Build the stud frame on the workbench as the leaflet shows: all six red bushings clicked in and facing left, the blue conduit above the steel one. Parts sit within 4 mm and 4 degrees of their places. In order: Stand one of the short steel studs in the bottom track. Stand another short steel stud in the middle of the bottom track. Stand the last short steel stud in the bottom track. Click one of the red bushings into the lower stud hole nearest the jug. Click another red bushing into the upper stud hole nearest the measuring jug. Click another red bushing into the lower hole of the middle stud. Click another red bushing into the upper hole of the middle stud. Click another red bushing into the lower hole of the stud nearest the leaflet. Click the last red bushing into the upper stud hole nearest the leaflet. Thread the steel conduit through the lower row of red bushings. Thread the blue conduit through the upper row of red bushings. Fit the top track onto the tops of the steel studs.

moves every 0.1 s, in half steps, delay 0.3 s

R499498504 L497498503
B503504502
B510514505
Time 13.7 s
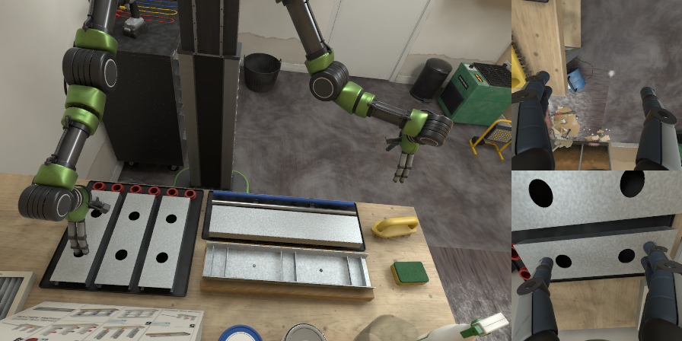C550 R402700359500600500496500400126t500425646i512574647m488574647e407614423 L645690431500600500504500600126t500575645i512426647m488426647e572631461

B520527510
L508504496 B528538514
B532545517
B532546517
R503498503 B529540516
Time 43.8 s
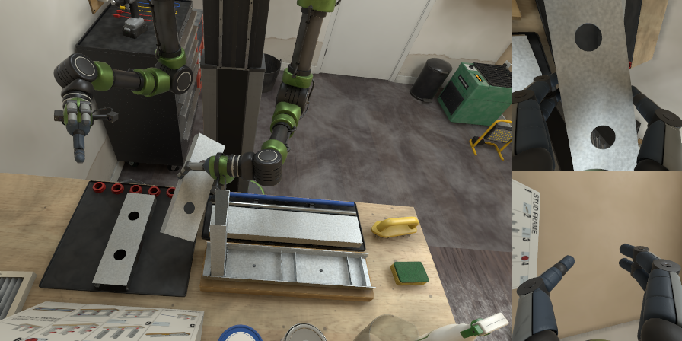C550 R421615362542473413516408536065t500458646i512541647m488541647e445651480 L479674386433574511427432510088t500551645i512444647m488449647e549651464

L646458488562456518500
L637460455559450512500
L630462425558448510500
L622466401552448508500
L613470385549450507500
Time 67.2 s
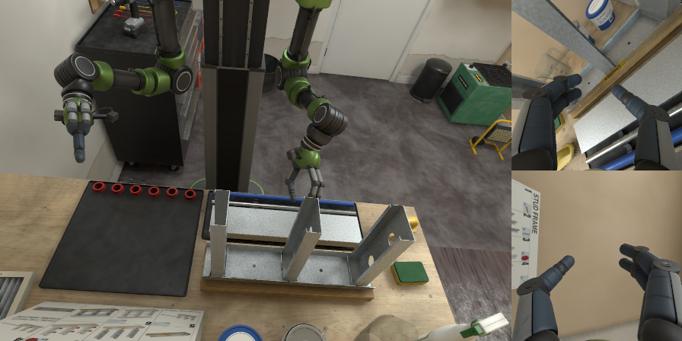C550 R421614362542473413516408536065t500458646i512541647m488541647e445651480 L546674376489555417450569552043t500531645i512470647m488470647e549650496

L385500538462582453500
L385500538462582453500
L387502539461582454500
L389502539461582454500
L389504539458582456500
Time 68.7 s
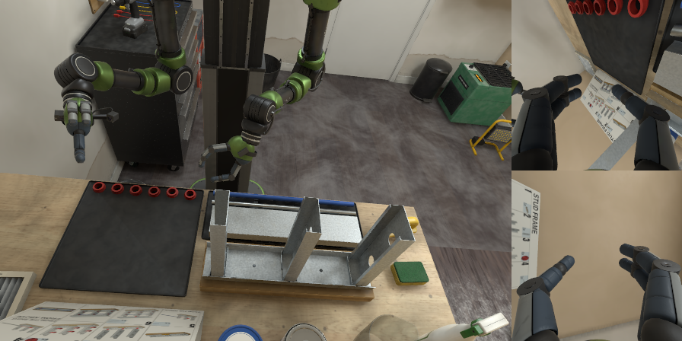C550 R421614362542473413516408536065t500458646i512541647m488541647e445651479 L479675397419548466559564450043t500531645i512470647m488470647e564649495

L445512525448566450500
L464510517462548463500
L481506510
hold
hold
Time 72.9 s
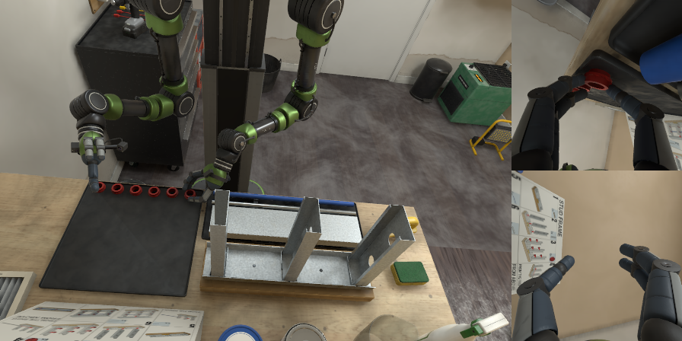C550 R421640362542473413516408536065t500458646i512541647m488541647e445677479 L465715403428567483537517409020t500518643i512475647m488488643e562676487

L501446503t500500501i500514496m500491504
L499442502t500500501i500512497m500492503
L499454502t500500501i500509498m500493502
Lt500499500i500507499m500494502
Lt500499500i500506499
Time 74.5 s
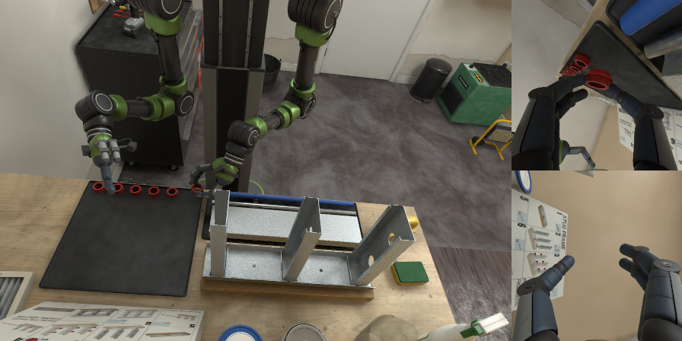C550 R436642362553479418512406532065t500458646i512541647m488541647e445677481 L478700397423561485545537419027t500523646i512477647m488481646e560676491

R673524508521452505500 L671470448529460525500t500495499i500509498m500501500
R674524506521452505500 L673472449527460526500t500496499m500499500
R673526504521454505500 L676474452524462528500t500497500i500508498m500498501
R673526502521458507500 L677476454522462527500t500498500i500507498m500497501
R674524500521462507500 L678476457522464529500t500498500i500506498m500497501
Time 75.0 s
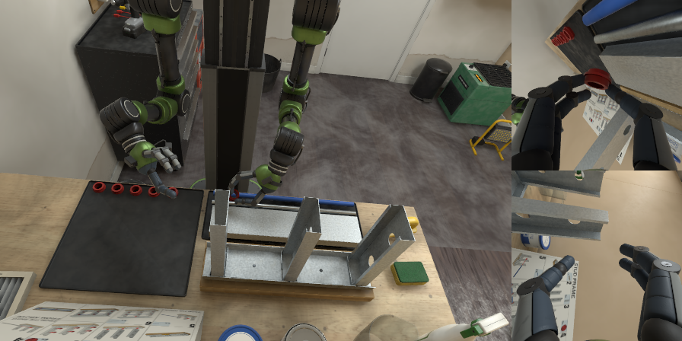C550 R470647363576491436506403522065t500458646i512541647m488541647e441677476 L510692386417551476554562444024t500521645i512476647m488485645e552676492

R676526501519466507500 L677476461520464528500t500498500i500505499
R676528501517472506500 L678476463517466529500m500498500
R675532502513478505500 L678476463515466529500t500498499i500504499
R673536504512486502500 L678476465513468528500
R673540504511494500500 L678474465513468528500m500499500
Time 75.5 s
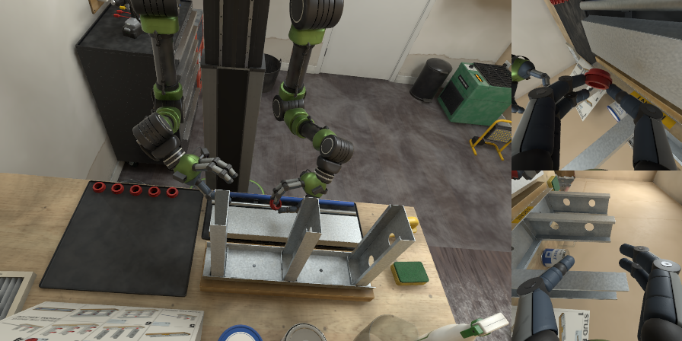C550 R504653364591502458506401510065t500458646i512541647m488541647e443677462 L544687377416539462551580468026t500523646i512477647m488482646e551677478

R670546500510500497500 L678474465513468530500t500497499i500505499
R668552493508506496500 L675476460514466533500t500494498i500507498m500502499
R665558484506512494500 L673482455518466534500t500491497i500510497m500505499
R659562469508520490500 L666490440523464538500t500489497i500511497m500506499
R654566455508526488500 L656500424530464542500t500489497i500512497m500506499
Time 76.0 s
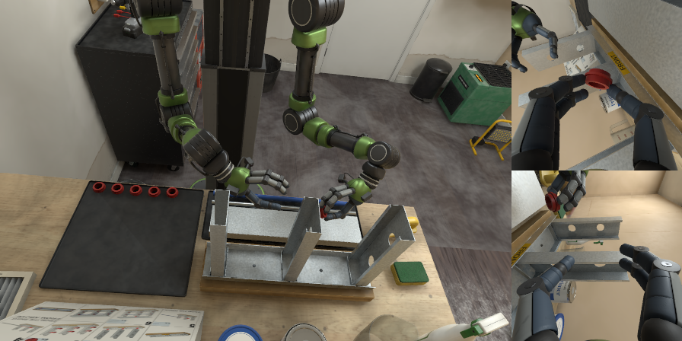C550 R538661364593505465506400502065t500458646i512541647m488541647e452675454 L579682369419526447539591486027t500523645i512477647m488481646e565675463

R647568437510532484500 L631516404542464549500t500491497i500511497m500503499
R637570425510536484500 L600530391555468553500t500495499i500510497m500499500
R622570418510534484500 L558538395568474554500t500497500i500509498m500497501
R608566417508530488500 L519540409570482548500t500499500i500508498m500495501
R587556427505522491500 L485538429554488534500t500499500i500507498m500496501
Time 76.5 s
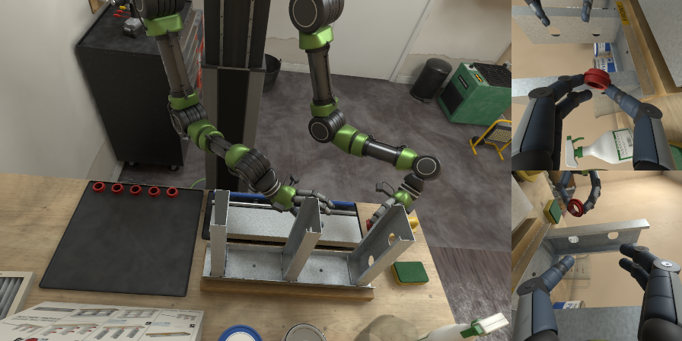C550 R569673356588501452499400496065t500458646i512541647m488541647e466669446 L610682355427516433512599510022t500520645i512476647m488487644e587664446

R570546440 L464534445534494518500i500506498m500497501
R558538450 L465524466t500498500i500505499m500498501
R549532458 L476514483m500498501
R532522471 L489504496t500498499i500504499
R516512484
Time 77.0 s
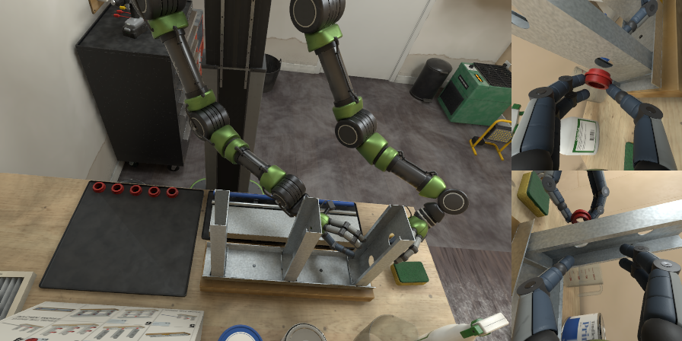C550 R589685341579497439491401493065t500458646i512541647m488541647e482658434 L613690338430521432484588544026t500523646i512477647m488482646e595652431

Lm500499500
hold
hold
Lt500495499i500506498m500502499
Lt500494498i500507498m500503499
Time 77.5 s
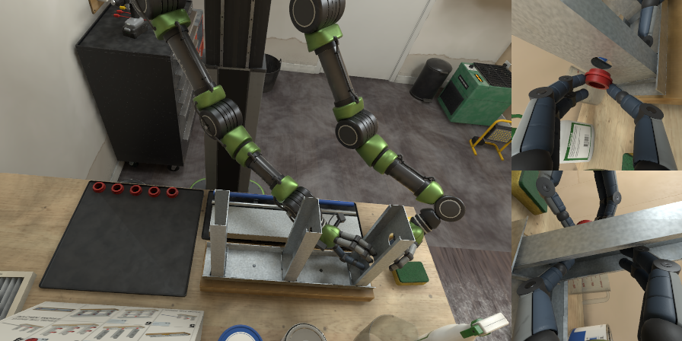C550 R594689336578497438491401493065t500458646i512541647m488541647e488651428 L611692337430522432484587546027t500523646i512477647m488481646e595652430

Lt500493498i500508498m500503499
hold
R493496502 L497496503
Lt500495499i500508498
L495496502i500507498
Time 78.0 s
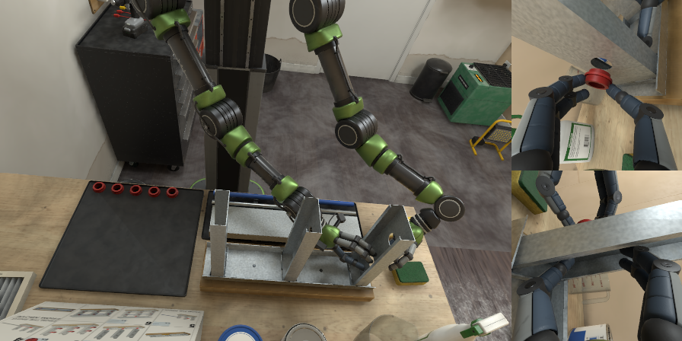C550 R594689336578498438491401493065t500458646i512541647m488541647e488650428 L611692337430522432484587546025t500522645i512477647m488483645e595652430

Lt500496499
Li500506498m500499500
Lt500497500
Lt500498500m500498501
L495496502t500496499i500507498m500499500
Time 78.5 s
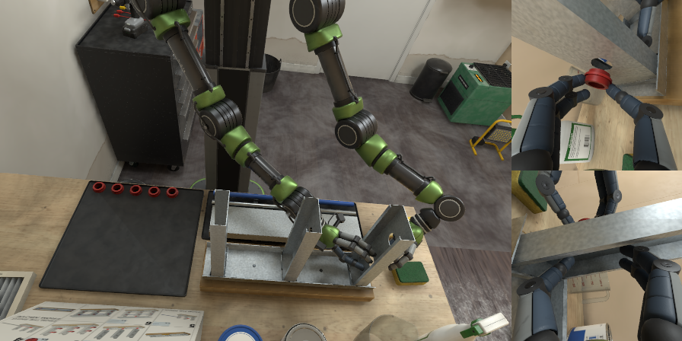C550 R593689336578498438491401493065t500458646i512541647m488541647e488651428 L611691337430522432484587546025t500522645i512477647m488483645e595652430

R499498502 L487498502499500502500i500506499
R502498501 L478498501499498504500t500497499i500505499
R504496499 L474498501m500499500
R504496499 L476498502t500497499i500506498
R503496499502500501500 L478498503t500496499i500507498m500501500
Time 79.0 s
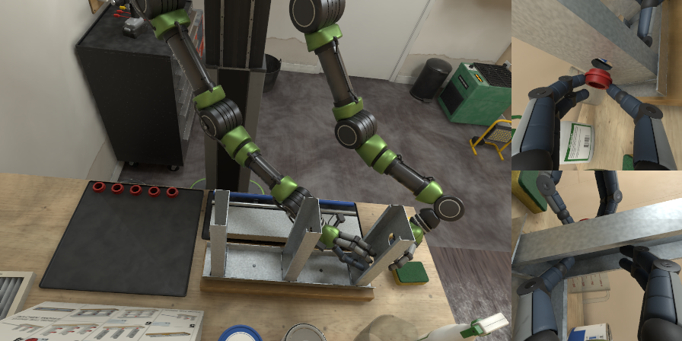C550 R594689336578498438491401493065t500458646i512541647m488541647e488650428 L610691337430522432483587546026t500522646i512477647m488482645e594653430

L482498502t500494498i500508498m500502500
R499498502 L487496502t500492498i500509498m500504500
L489498502
L490498503t500494499i500508498m500501500
Lt500496499i500507498m500499500
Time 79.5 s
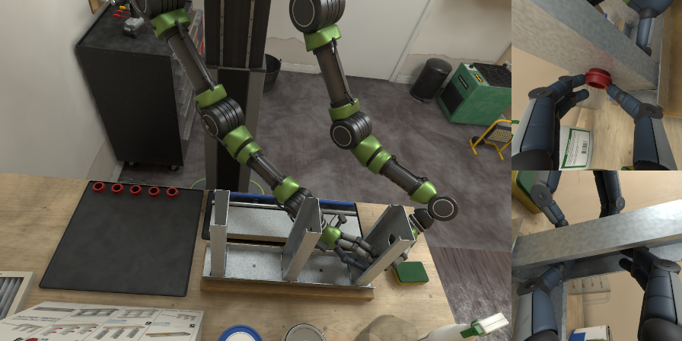C550 R595689335578498438491401492065t500458646i512541647m488541647e490649427 L606692336430521432482587545025t500522645i512477647m488483645e592655432

Lt500498499m500497500
L497496503i500506498
Lt500499500i500505499m500497501
hold
Lm500500501
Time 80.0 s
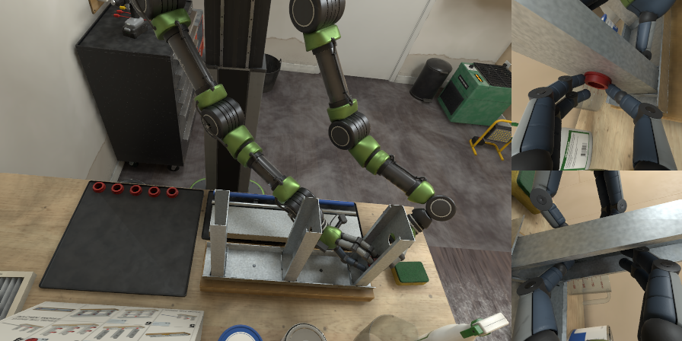C550 R595689335578499438492401492065t500458646i512541647m488541647e490649427 L605692336430521432482587545025t500522645i512476647m488483645e591656432

Lt500499500i500501500m500501500
Lt500501500i500499500m500500499
Lt500502500i500498500m500498499
Lt500504500i500496500m500496500
Lt500504500i500496500m500496500
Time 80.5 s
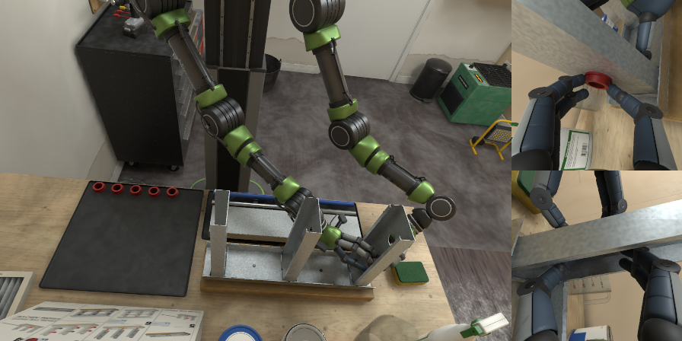C550 R595689335578499438492401492065t500458646i512541647m488541647e490649427 L606692336430521432482587545027t500523646i512476647m488482646e591656432

Lt500504500i500498500m500497500
Rt500499499 Lt500504500
Lt500504500
Lt500504500
hold
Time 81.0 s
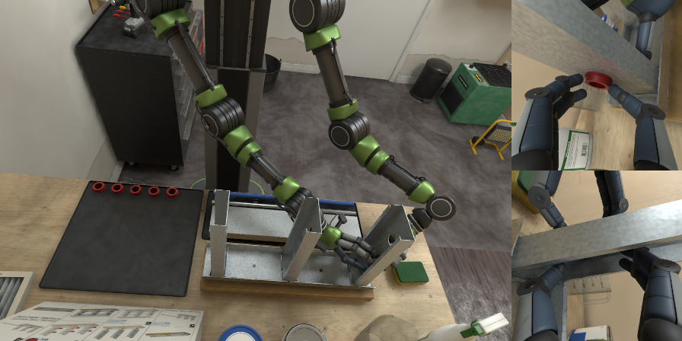C550 R595689335578499438492401492065t500458646i512541647m488541647e490649427 L606691336430521432482587545034t500526645i512472647m488478646e591656432

L506498502
Rt500499501 L512498502502500501500
Rt500500501 L521496501505498504500t500501500
L521496501509498505500t500496500i500507499m500503501
L516496502510496508500t500489500i500512499
L508496503512496508500t500489500i500506499
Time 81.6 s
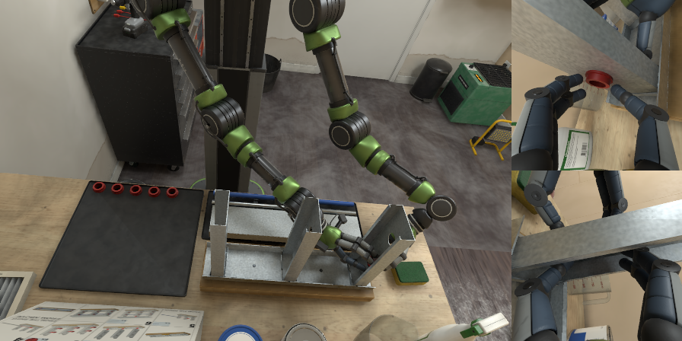C550 R595689335578498438492401492067t500457645i512541647m488541647e490649427 L607692336430521432482587545038t500530645i512472647m488477646e592654431

L501496503513496511500t500496500i500505500m500505500
L497494503514496509500t500496500i500504500
Rt500501500 L495496502510496508500t500495499i500505499m500505499
L492498504t500480491i500516494m500514494
Lt500495499i500505499m500505499
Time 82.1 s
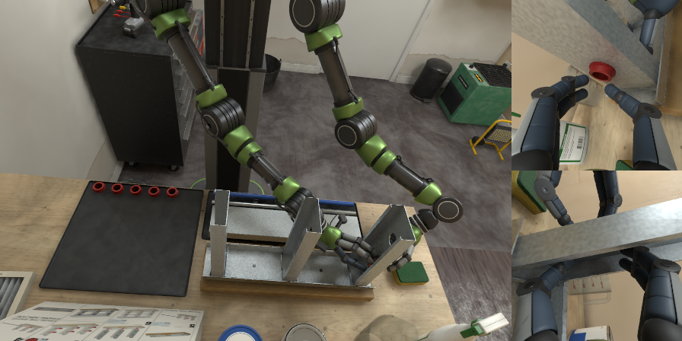C550 R595689335578499438492401492066t500457646i512541647m488541647e490649427 L610691336430522432476582551022t500520645i512481647m488482647e595651429

Lt500486494i500512496m500512496
Lt500510505i500492503m500493503
Lt500508504i500495503m500495503
Lt500509504i500493503m500493503
hold
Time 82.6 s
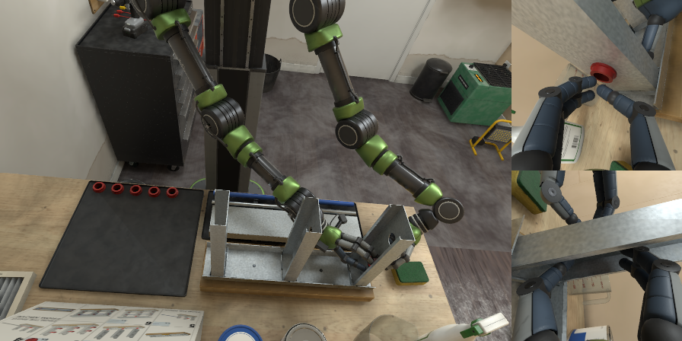C550 R595689335578499438492401492066t500458646i512541647m488541647e490649427 L609691336431522431473580554000t500506641i512493643m488493643e595651429

R501496503 L490496503
R506496502 L484496503
R510496501 L480496503
R514494503 L478496503t500501501
R518494504499500497500 L473496503
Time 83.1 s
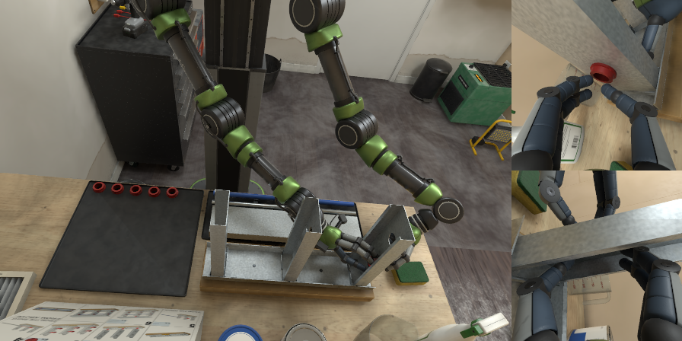C550 R595689335578499438492401492065t500458646i512541647m488541647e490648427 L609691336431522431473580554012t500515645i512486646m488486646e594652430

R520492503t500497500 L471498503
Lt500503502
R518490504t500494501i500496501 L476496502t500504502
R509488505t500493502i500494501 L485496501t500505503i500503500
R501488504t500492502 L494496500t500506503i500504500
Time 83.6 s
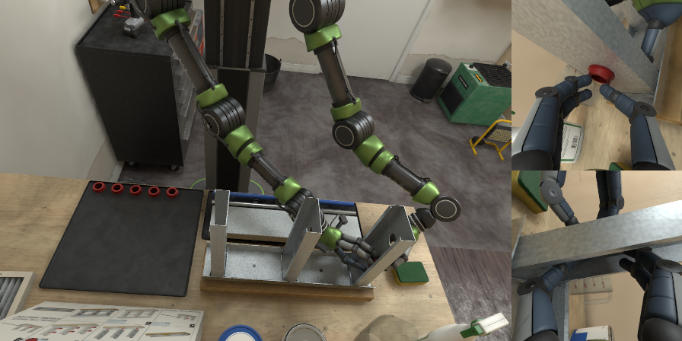C550 R595690335578499437492401491063t500462644i512545646m488541647e491647426 L608691337432523430472580553010t500512644i512484647m488486646e593654431

R494490504t500491502i500493501 L502496501t500507503i500505500
R490492505t500492501 L511496500t500507502
R488494504 L517496500t500506502i500501500
R488498504i500501500 L521498501t500505501i500499500
R489498502t500502500i500503500 L516496502t500499499i500498500
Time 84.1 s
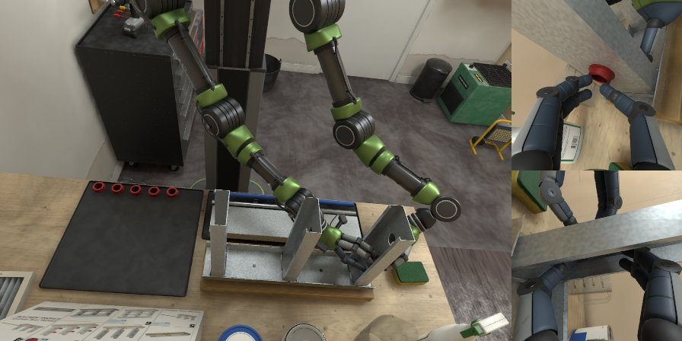C550 R595689335578499438492401492065t500458646i512539647m488541647e490649427 L608691337431523431473580554010t500514646i512487647m488486646e594652430

R492498504t500504500 Lt500497499
Rt500505500 Lt500496499
hold
hold
hold
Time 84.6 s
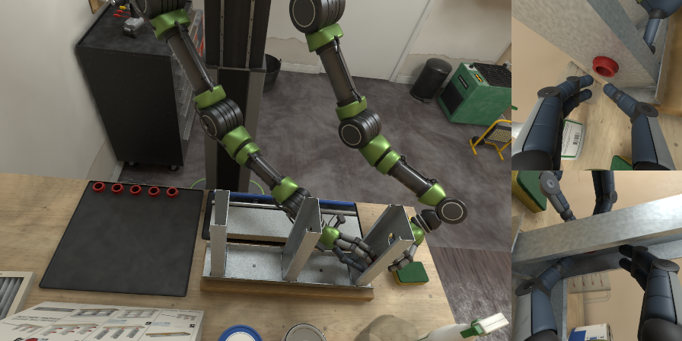C550 R594689335578498438491401492068t500456646i512540647m488541647e488650427 L611691336431522431473580554014t500517646i512486647m488486646e597649428

R473480522 L517484523498500499500t500504500i500495500m500495500
R447462543 L532470543491500497500t500513500i500487500m500487500
R419448567497494501500 L532458560468500489500t500515500i500485500m500484500
R404442585495486502500 L511452572444500478500m500488500
R390448597494476504500 L473454588424504469500
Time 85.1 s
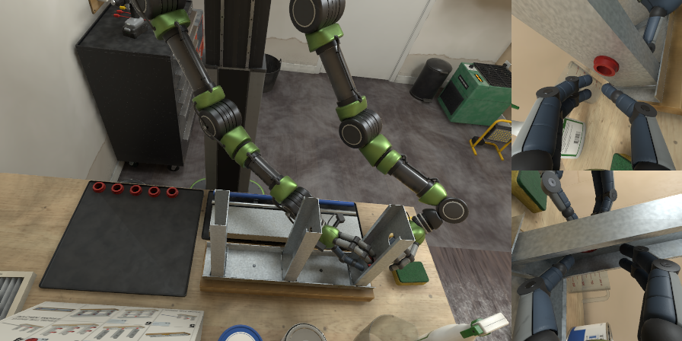C550 R591688337578498438491401492066t500458646i512541647m488541647e485655431 L614690338431522431473580553020t500519646i512482647m488482646e597650430

R377456603494466506500 L437456601418508463500
R362466598495460509500 L399464606423516460500
R352472588495458509500 L370474603434520458500
R341478567497460509500 L347486590446526460500
R333480545498466506500 L335496576458528462500
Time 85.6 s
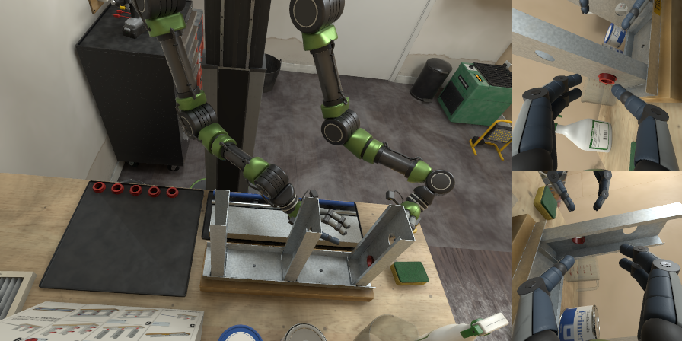C550 R570679354587500450496400493066t500458646i512541647m488541647e465670446 L609681354431504428492599514043t500531646i512470647m488470646e584667449

R327484526499472504500 L328504560468530463500
R326486513498480499500 L326512549475532464500
R325490508 L324516542481532464500
R323494508497496497500 L323520539485534465500
R325498510493504495500 L323522537487534466500
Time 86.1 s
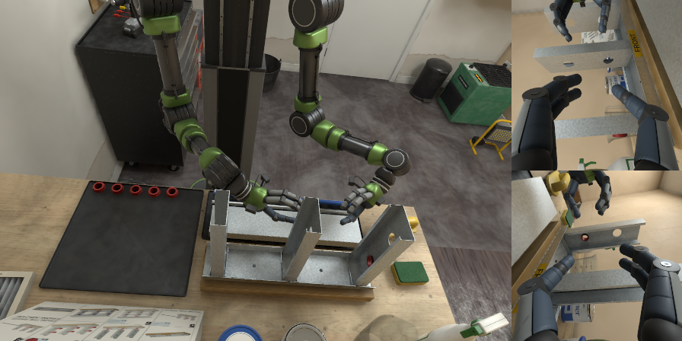C550 R539675363595504470502400494066t500458646i512541647m488541647e450675456 L578681369420505440518597485043t500531646i512470647m488470646e561676467

R324502512492512493500 L323524537487536466500
R325504510490520492500 L323524537487536466500
R328504501490528492500 L323522537484538467500
R340504471488536492500 L325522540482538466500
R359506436486542491500 L325522540480540467500
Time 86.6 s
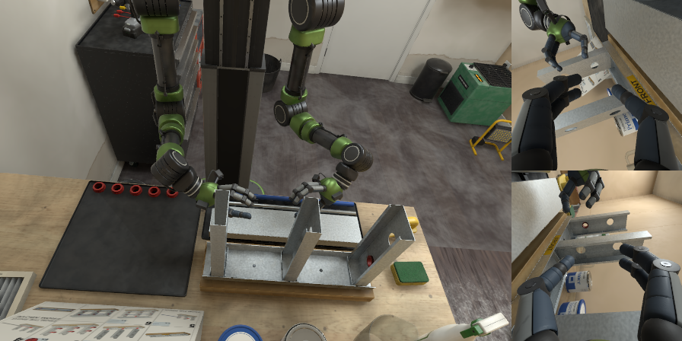C550 R505675365594500467499400498066t500458646i512541647m488541647e442677467 L543686376411521459535589469043t500531646i512470647m488470646e550677480

R389506393486544491500 L326522543479540469500
R422504373488540492500 L326522543477540469500
R454500395492530493500 L325522544475540470500
R476500436 L326524549472540471500
L326524553469540472500
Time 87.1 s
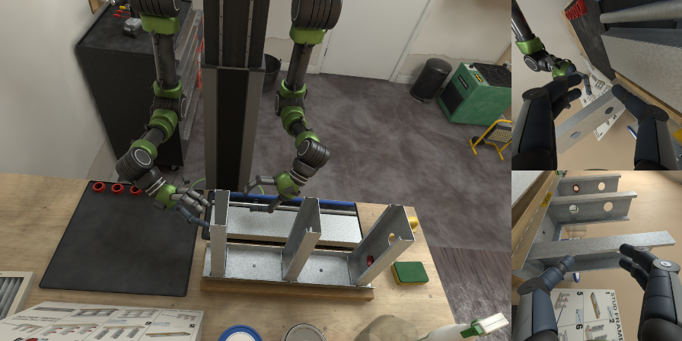C550 R479676352583491445494400507066t500458646i512541647m488541647e441677468 L509691384410537479543575449043t500531646i512470647m488470646e551677488

L327526558466540471500
L328528560461538471500
L330532561458536470500
L338538562448534467500
L352542560442532465500
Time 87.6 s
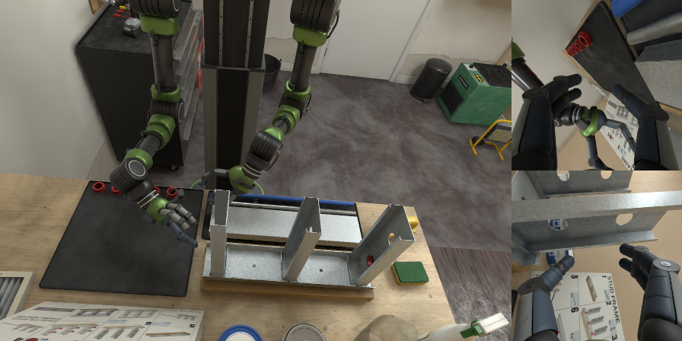C550 R476676344579489439493401509066t500458646i512541647m488541647e440677464 L476696394415553493539553424043t500531646i512470647m488470646e555677485

L394532547452524473500
hold
L476506515
hold
hold
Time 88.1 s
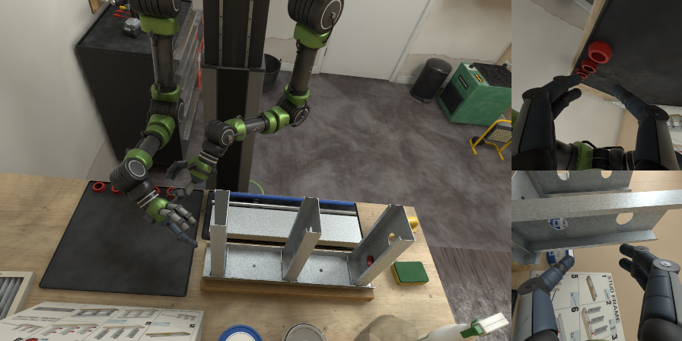C550 R476676343578489439493401509066t500458646i512541647m488541647e440677464 L450703403426567490530519406043t500531646i512470647m488470646e553677479

L502498501
hold
R501498503
R503498503 L504500501
R506498502
hold
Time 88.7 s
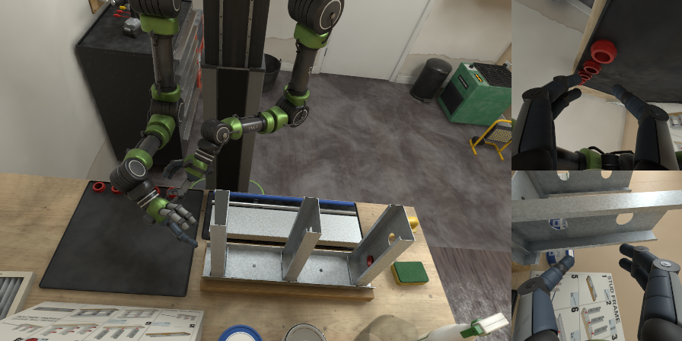C550 R476676343578489439493401509066t500458646i512541647m488541647e440677464 L449704404426567489529517406043t500531646i512470647m488470646e553677478

L504500501
hold
hold
hold
L501528504
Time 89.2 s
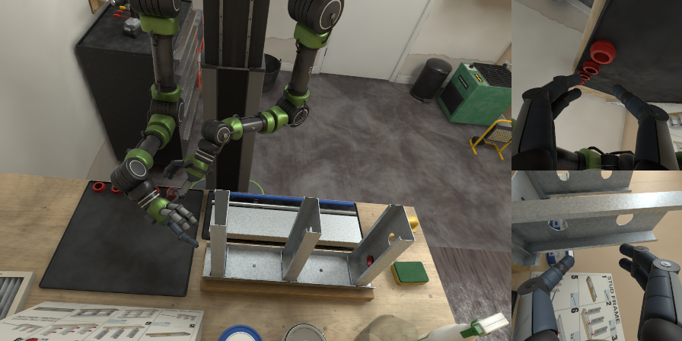C550 R476676343578489439493401509066t500458646i512541647m488541647e440677464 L450704403426567489529517406043t500531646i512470647m488470646e553677479

L499554508
L499568508
L500560506
L501538504
hold
hold
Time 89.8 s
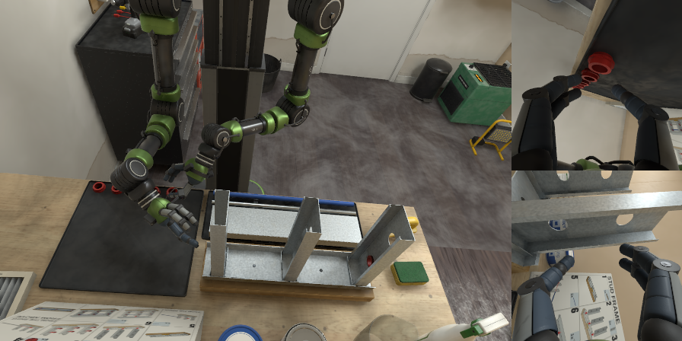C550 R476676343578489439493401509066t500458646i512541647m488541647e440677464 L450711404426567489529517406043t500531646i512470647m488470646e554677479

Lt500495500i500505500m500504500
Lt500494500m500505500
Lt500494500i500505500
Lt500495500i500505500m500505500
Li500504500m500505500
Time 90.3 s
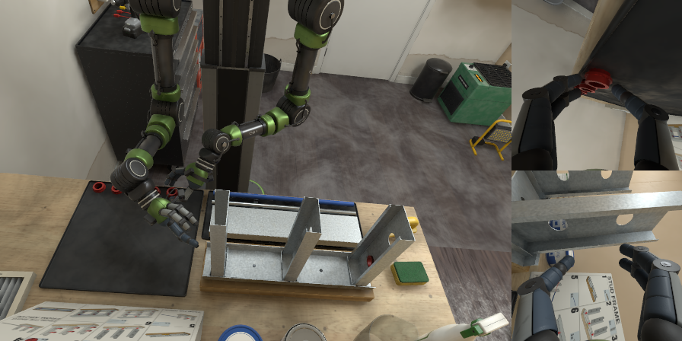C550 R476676343578489439493401509066t500458646i512541647m488541647e440677464 L450715404426567489529517406040t500529646i512472647m488472646e554677479

Lt500488496i500509498m500508498
Lt500476489i500518493m500517494
Lt500473486i500522491m500519492
L501496503t500482492i500519493m500510496
L501480503t500489497i500521494m500501501
